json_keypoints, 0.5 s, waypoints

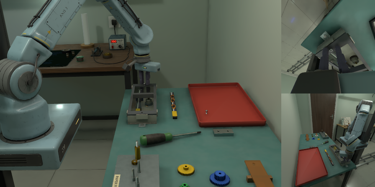R 417 388 55, 0 0 -100, 87 -49 0, 18. Base. Camera 481 -853 498, -6 93 -37, 100 4 -5
{"arm": {"points": [417.6, 388.5, 174.8, 401.0, 397.6, 54.8, 433.7, 379.0, 54.8]}, "base": [0.0, 0.0, 0.000]}

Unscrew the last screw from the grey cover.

{"arm": {"points": [425.0, 392.5, 174.0, 427.9, 410.5, 53.9, 422.9, 373.1, 54.1]}}
